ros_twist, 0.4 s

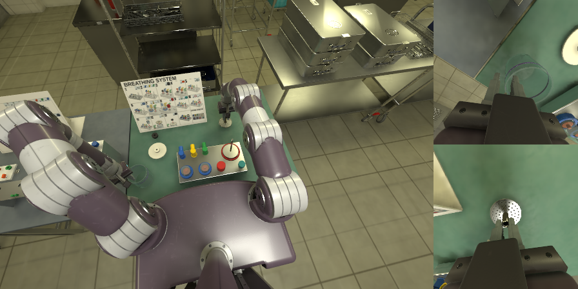R 602 -188 66, 1 0 -100, -1 -100 0, 15. L 310 360 92, 0 0 -100, 49 -87 0, 26. Base. Camera 8 -12 879, 46 -9 -88, -20 -98 0

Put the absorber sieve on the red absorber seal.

right_twist: {linear: {x: -0.110, y: 0.015, z: 0.165}, angular: {x: 0.00, y: 0.00, z: 0.00}}
right_gripper: {position: 0.007}
left_twist: {linear: {x: 0.000, y: 0.000, z: 0.000}, angular: {x: 0.00, y: 0.00, z: 0.00}}
left_gripper: {position: 0.026}
cmd_vel: {linear: {x: 0.000, y: 0.000}, angular: {z: 0.000}}
